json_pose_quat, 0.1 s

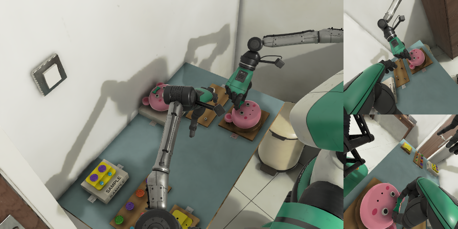R 437 -275 81, -1 4 -100, 0 100 4, 19, tips 15 22 124, 15 67 125, 7 45 63, -10 43 56, -22 41 51. L 455 -51 224, 0 0 -100, -11 99 0, 96, tips 15 28 114, 21 -121 114, 4 -123 115, -13 -122 111, -28 -117 92. Base. Camera 107 513 1044, 41 -49 -77, -82 -57 -7
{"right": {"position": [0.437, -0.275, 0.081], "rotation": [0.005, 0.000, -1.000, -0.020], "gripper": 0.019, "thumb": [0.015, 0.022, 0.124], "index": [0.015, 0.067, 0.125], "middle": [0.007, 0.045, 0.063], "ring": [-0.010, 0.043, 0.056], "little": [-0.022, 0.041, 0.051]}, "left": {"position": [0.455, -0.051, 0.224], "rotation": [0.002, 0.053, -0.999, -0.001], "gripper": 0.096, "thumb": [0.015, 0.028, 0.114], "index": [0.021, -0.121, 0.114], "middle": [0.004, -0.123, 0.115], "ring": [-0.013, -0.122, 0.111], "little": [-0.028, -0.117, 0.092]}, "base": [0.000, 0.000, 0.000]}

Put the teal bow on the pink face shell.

{"right": {"position": [0.436, -0.274, 0.077], "gripper": 0.004, "thumb": [0.016, 0.040, 0.120], "index": [0.017, 0.052, 0.120], "ring": [-0.010, 0.044, 0.055]}, "left": {"thumb": [0.015, 0.029, 0.113], "ring": [-0.013, -0.122, 0.112], "little": [-0.028, -0.118, 0.091]}}
